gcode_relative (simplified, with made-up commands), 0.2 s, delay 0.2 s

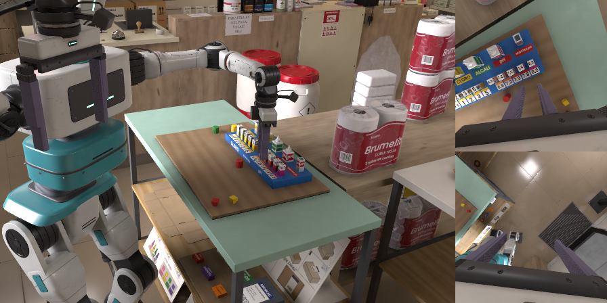R 410 -332 458, 0 0 -100, 0 -100 0, 128. L 469 373 121, 0 1 -100, 59 -81 -1, 34. Base. Camera 986 -835 788, -42 79 -45, 87 49 3

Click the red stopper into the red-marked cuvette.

T2 G91 G1 X-13.5 Y-53.5 Z-16.8 A0.0 B-0.1 C-5.7 S34.0
